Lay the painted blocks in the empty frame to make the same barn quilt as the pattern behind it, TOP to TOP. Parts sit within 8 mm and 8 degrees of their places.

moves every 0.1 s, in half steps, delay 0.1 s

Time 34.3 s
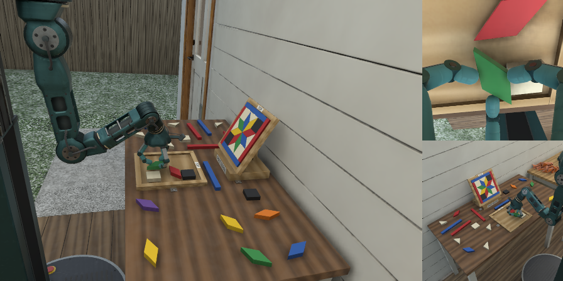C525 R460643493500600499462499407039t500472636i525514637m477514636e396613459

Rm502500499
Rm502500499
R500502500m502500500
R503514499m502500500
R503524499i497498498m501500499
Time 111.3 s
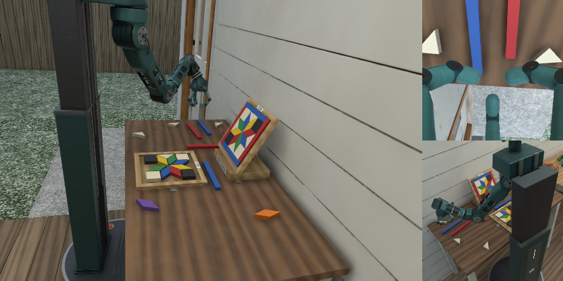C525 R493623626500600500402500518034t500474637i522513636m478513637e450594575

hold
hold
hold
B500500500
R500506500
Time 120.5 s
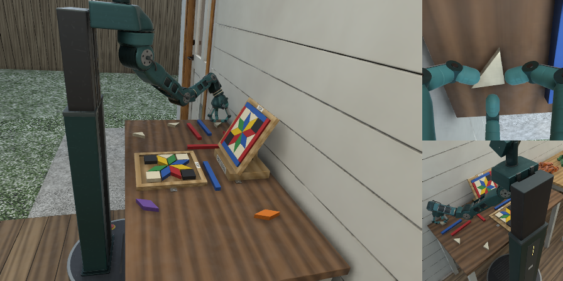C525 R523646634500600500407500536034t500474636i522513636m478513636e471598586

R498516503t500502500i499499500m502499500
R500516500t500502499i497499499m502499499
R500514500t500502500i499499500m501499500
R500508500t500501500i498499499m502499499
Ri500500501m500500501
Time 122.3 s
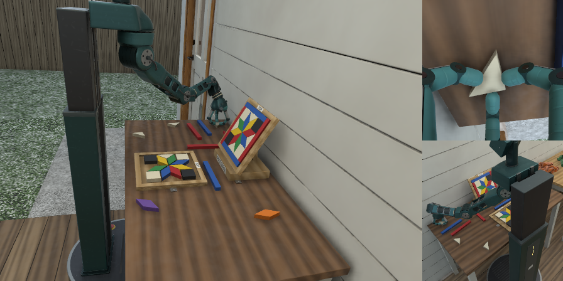C525 R523650634500600500410500543026t500478636i518510637m482510636e471597587

R500464500e500468500
R500452500e500458500
R500452500e500458500
R500458500e500460500
R500472500e499462497
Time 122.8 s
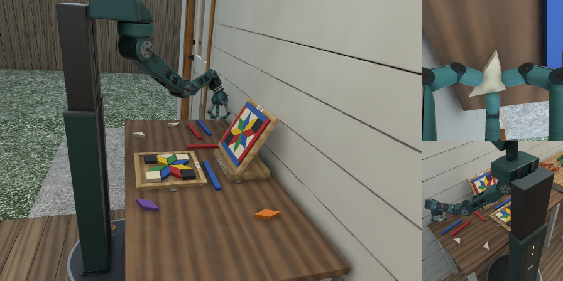C525 R523640634500600500410500543026t500478636i518510637m482510636e471589587

Re499478497
hold
hold
hold
hold
R494496483
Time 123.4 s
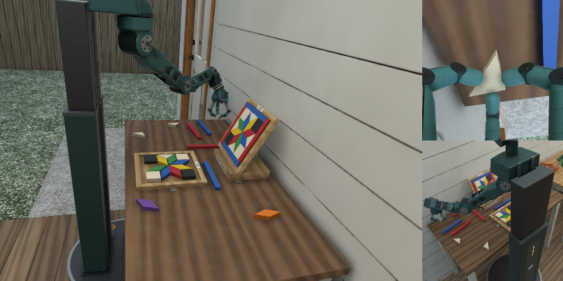C525 R523638634500600500410500543026t500478636i518510637m482510636e471585587

R486496460500498500500
R475496426
R466492402500496500500
R461492383
R460492373500498500500
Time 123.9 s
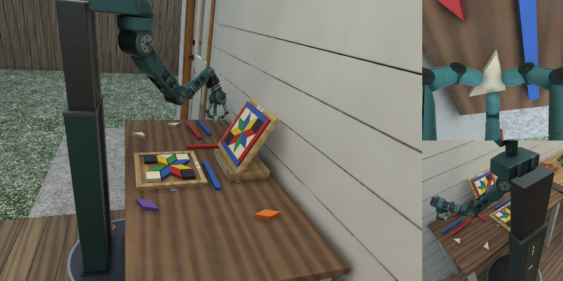C525 R518637621500600500409500541026t500478636i518510637m482510636e466598576

R460492369
R461494367499502502500
R462496365497506501500
R463496366497508501500
R465496367499512502500
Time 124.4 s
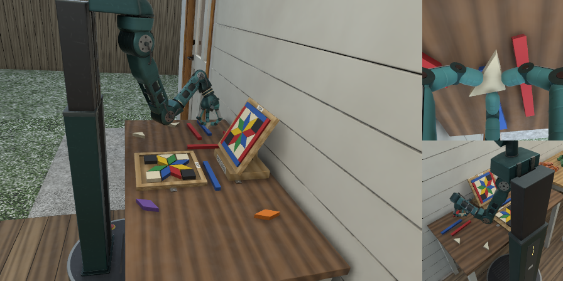C525 R508635587501600501409500542026t500478636i518510637m482510636e454614553

R468498367499516502500
R471502366497522501500
R472504364497526501500
R474504363497532501500
R476506364497536501500
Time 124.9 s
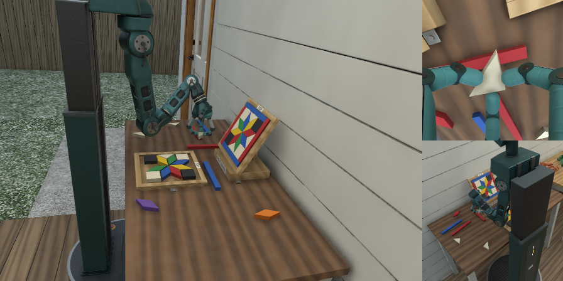C525 R498635549500600501418500558026t500478636i518510637m482510636e439620532

R482508363497540501500
R489508362497544501500
R488510364497546501500
R482512366497544501500
R480512369498540499500i496497498m503497498
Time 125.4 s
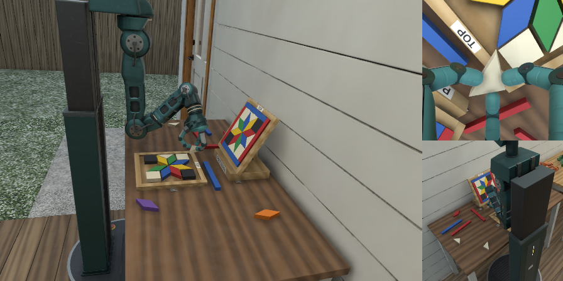C525 R494637518500600501442499582026t500478636i518510637m482510636e432620529

R487512377498534499500i496497498m503497498
R493510404497526501500i497497498m503497498
R497506436497516501500i497497497m503497498
R501504466497508501500i497497497m503497498
R501502487i497497497m503497498
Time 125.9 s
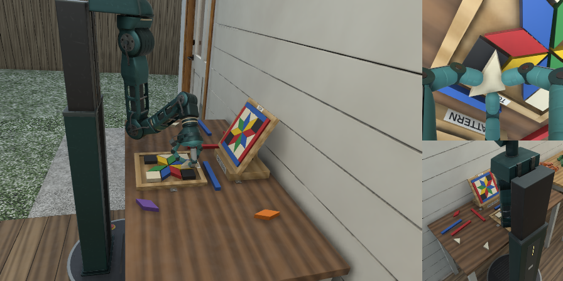C525 R490639491500600501466499594026t500478636i518510637m482510636e435620528

Ri497497498m503497498
Ri497497498m503497498
Ri497497498m503497498
Ri497497498m503497498 B494500495
Ri497497498m503497498 B481500485
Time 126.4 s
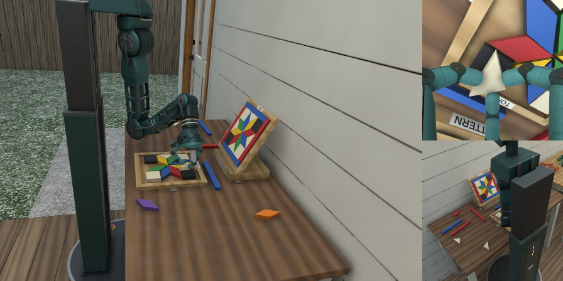C525 R490639489500600500467500594026t500478636i518510637m482510636e435620528

Ri497497498m503497498 B469501474
Ri497497498m503496498 B467501471
Ri497497498m503496498 B476501480
Ri497497498m503496498
Ri497497498m503496498
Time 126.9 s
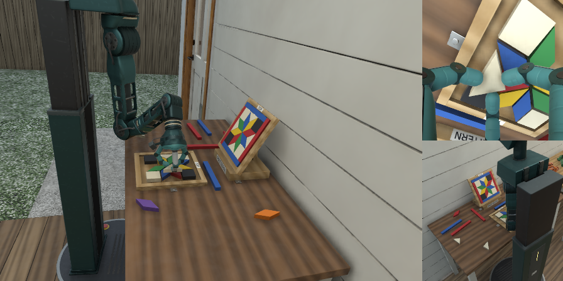C525 R474639481501600500473500596026t500478636i518510637m482510636e423620524

Ri497497498m503496498
Ri497497498m503496498
Ri497497498m503496498
Ri497497498m503496498
Ri497497498m503496498
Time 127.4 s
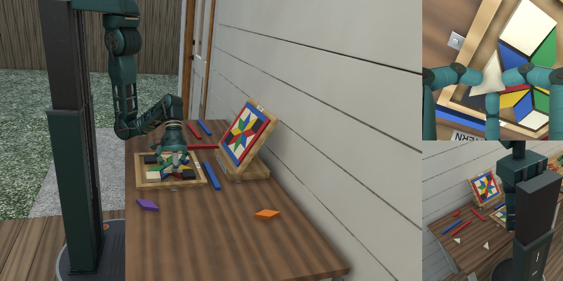C525 R475639482500600500473500596026t500478636i518510637m482510637e423620524

Ri497497498m503496498
Ri497497498m503496498
Ri497497499m503496498
Ri497497499m503496498
R498506499i498497499m502497498
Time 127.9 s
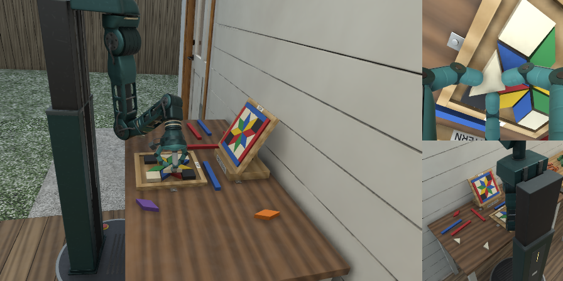C525 R475639482500600500473500596026t500478636i518510637m482510637e423620524

R500514500i498497498m502497498
R501518498i498497498m502497498
R501516498i498497498m502497498
R498510499i498497498m502497498
Ri498497498m502497498
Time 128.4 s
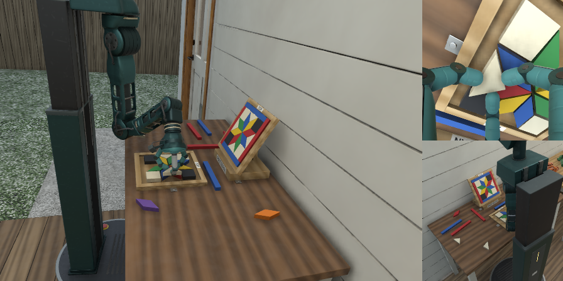C525 R475642481500600500473500596026t500478636i518510637m482510637e421620525

Ri498497498m502497498
Ri498497498m502497498
Ri498497498m502497498
R502500501i498497498m502497498
R504504500497502501500i498497499m502497499
R504512500i498497499m502497499
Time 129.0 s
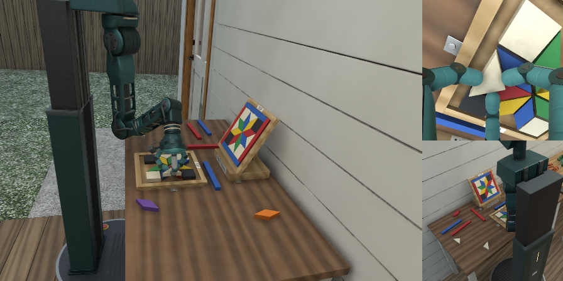C525 R475643481500600500474500596026t500478636i518510637m482510636e421620525

R502522501t500502499i498498499m502498499
R500520500t500501499i499499499m501499499
R500514500t500499500i501500500m499500500
R500508500i501501500m499501500
Rt500497500i502501500m498501500
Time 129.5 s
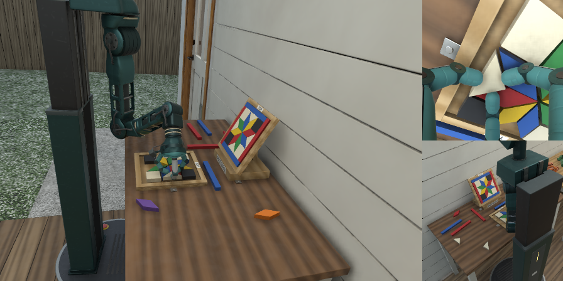C525 R476647481500600499474501597026t500478636i518511637m482511637e419620526

Rt500497500i504503500m496502500
Ri505503500
Rm496502500
Ri503502500
R502498501501500498500
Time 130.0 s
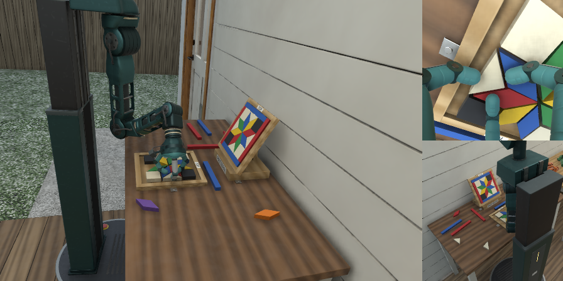C525 R476647481500600499474501597035t500475636i523513637m478513636e419620526

R510484510504504493500
R522466526507508483500i499500500m501500500
R533468563519518474500
R540480599533528466500
R540488620544538467500
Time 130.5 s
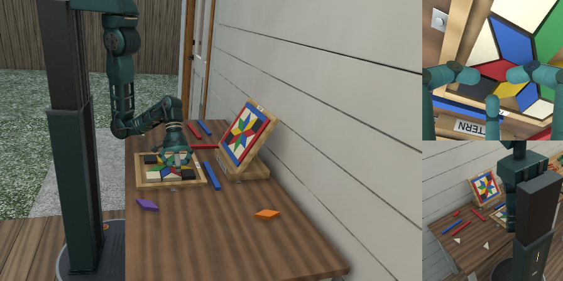C525 R481642491514599508483494598036t500474636i523513637m477513636e420620526

R540486624549544470500
R554478616551546471500i499500500
R568470608550546469500
R575462603551548467500
R570456602556550467500
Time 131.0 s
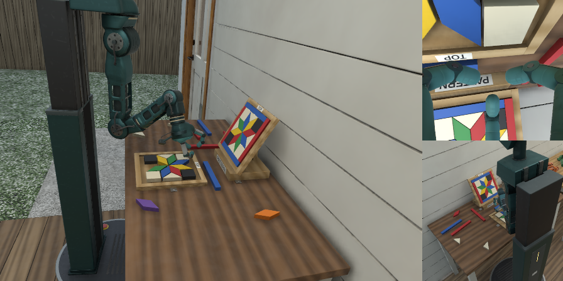C525 R496636521549580533514455588035t500475636i523513637m478513636e417620526

R560454605563556474500
R547456607570562482500
R527466603572566495500
R506480598574566508500
R482498591571568520500
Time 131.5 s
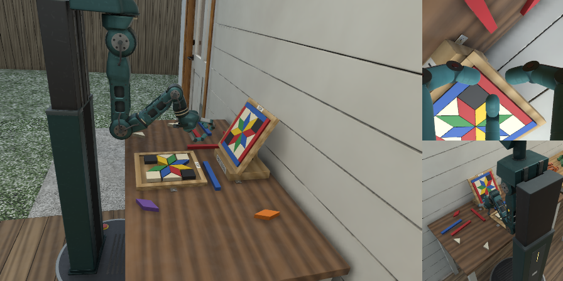C525 R509625548580550533539414534035t500475636i522513636m478513636e417620525

R459516585566568533500
R449532586559566545500
R453546595551564557500
R451554601538562563500
R443558603525556565500
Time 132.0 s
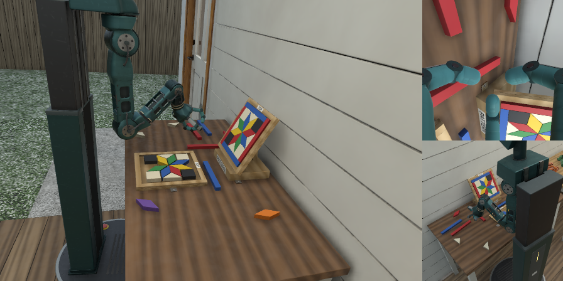C525 R499632571574566512565436458035t500475636i522513636m478513636e421620525

R435552606519552564500
R434538612519550559500
R434526616518546554500
R434518616518542549500
R431514608514540547500
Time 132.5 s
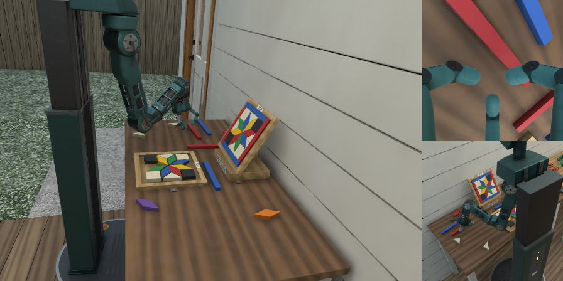C525 R481643599534594500558479421035t500475636i522513636m478513636e434618540

R426514594508534546500
R433512570503526539500
R449510540500518528500
R470506520500510516500
R489504507500502507500
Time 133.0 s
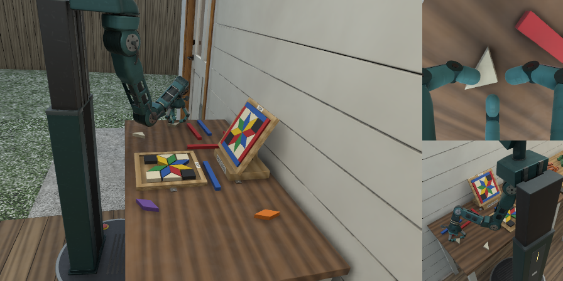C525 R464646617502600499540499409035t500475636i522513636m478513636e437614550

hold
hold
hold
R497504501500502500500
R496508500
R496512500
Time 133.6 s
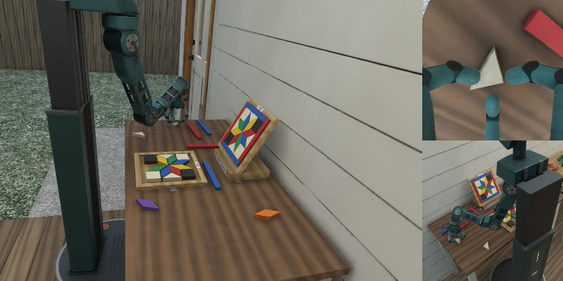C525 R463647618500600500540500408035t500475636i522513636m478513636e437614551

R500514500t500502500i498499500m502499500
R500514500i497498499m503498499
R500512500i498499500m502499500
R500508500t500501499i498499499m502499499
Rt500500501i500500501m500500501
